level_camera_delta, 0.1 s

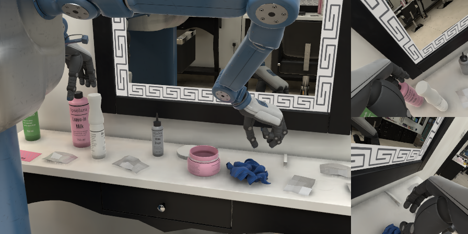R 291 629 1422, 6 98 19, 99 -9 12, 34, tips 21 39 176, 34 94 178, 9 94 178, -14 57 94, -30 55 85. L -339 474 1549, 0 100 0, -27 0 -96, 136, tips 21 15 175, 30 -148 177, 6 -149 178, -18 -150 173, -40 -147 146. Camera 746, 0 35 94, 100 1 0

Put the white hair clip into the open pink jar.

R548518496508500500499t500500500i500500500m500500500r500500500l501500499 L500500500
